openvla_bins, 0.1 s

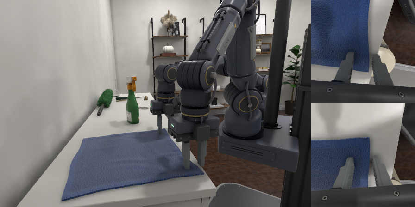R 36 106 695, -2 98 21, 97 -4 25, 30. L 99 152 457, 3 97 22, 97 -8 24, 30. Camera 1072, -4 -98 -22

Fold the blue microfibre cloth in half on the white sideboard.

128 129 128 128 127 128 70 128 129 128 128 128 128 70
